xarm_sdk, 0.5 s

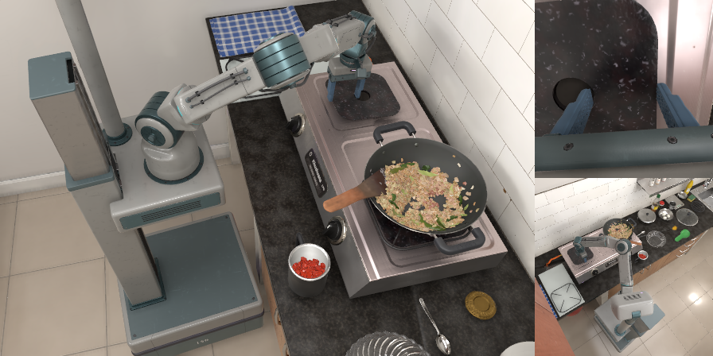R 578 30 125, -5 -1 -100, -99 10 5, 73. Base. Camera 36 -909 1100, 19 58 -79, 95 -32 -1
arm.set_servo_cartesian([577.6, 30.5, 125.1, 177.1, -1.0, -95.5])
arm.set_gripper_position(562)
base.move(0.0, 0.0, 0.0)

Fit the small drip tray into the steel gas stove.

arm.set_servo_cartesian([577.8, 30.4, 123.3, 177.2, -1.0, -95.5])
arm.set_gripper_position(540)
